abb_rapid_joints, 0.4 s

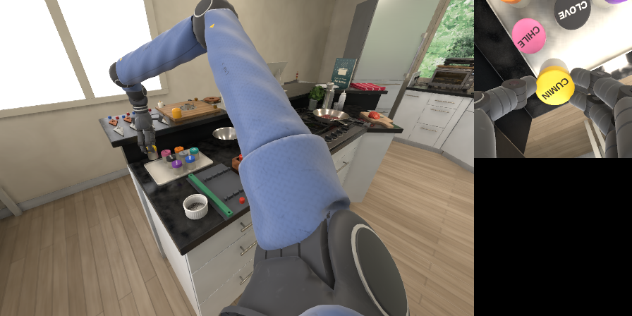R joints -49 144 25 75 -60 40 -7, 887 -554 114, 1 0 -100, -62 78 0, 38, tips 0 -30 176, 15 30 178, -15 31 178. Torso joints 625. Base. Head -59 31. Camera 104 -84 543, 44 -73 -52, -86 -52 0
MoveAbsJ [-48.9,144.3,24.6,75.3,-59.8,40.0,-6.8], vmax, fine, tool0;
g_MoveTo 37.9;
Set_thumb [0.0,-30.2,175.9];
Set_index [15.2,29.6,177.7];
Set_middle [-15.2,30.8,177.7];
Set_torso [624.8];
Set_base [0.0,0.0,0.0];
Set_head [-58.9,31.1];

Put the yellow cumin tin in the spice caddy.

MoveAbsJ [-39.5,139.9,23.5,81.2,-67.0,39.4,-19.9], vmax, fine, tool0;
g_MoveTo 23.1;
Set_thumb [0.0,-15.7,171.9];
Set_index [15.2,19.1,174.8];
Set_middle [-15.2,19.3,174.8];
Set_torso [625.6];
